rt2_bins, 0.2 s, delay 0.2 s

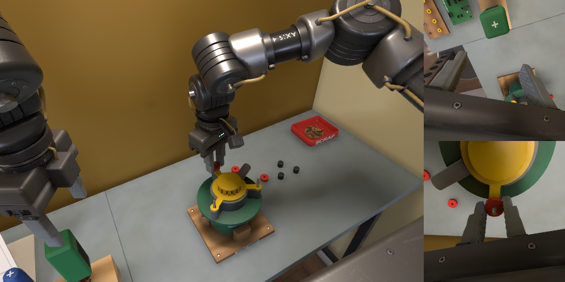R 504 50 959, 0 0 -100, -36 93 0, 24. L 386 345 1094, 0 0 -100, 90 -43 0, 74. Camera 70 231 1432, 71 -29 -65, -41 -91 -4

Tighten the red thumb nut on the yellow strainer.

0 128 128 128 128 128 215 165 128 128 128 128 128 128 83
